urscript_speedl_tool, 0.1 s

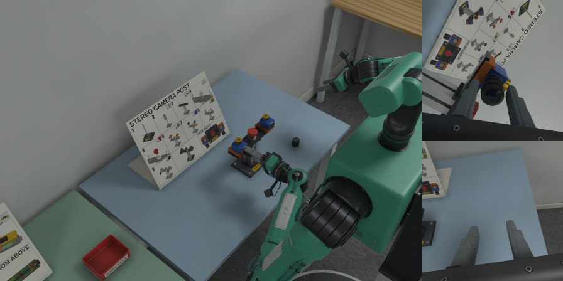R 441 1186 1465, -60 67 44, 59 1 81, 40. L 139 1269 1180, -76 0 65, -27 -91 -31, 40. Base. Camera 1444, 0 71 70, 100 0 0

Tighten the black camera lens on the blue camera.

speedl(in_tool([0.000, 0.000, 0.000, 0.00, 0.00, 0.00]), a=5) # right
rq_move(162) # right
speedl(in_tool([0.004, -0.002, -0.006, -0.07, -0.07, -2.04]), a=5) # left
rq_move(162) # left
set_base([0.000, 0.000, 0.00])
